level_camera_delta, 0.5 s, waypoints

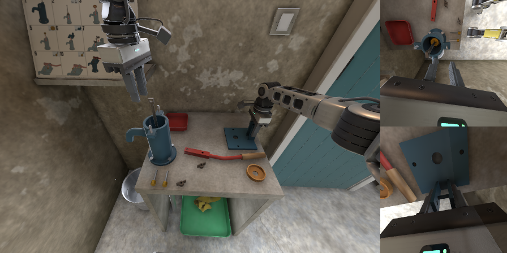R 296 439 466, 0 100 0, 3 0 100, 38. L -137 173 329, 0 100 0, -27 0 -96, 28. Base. Head 3 41. Camera 494, 0 66 75, 100 0 0

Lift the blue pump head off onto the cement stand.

R499500499500501500490 L513511544500473500500 B500500500 E500499
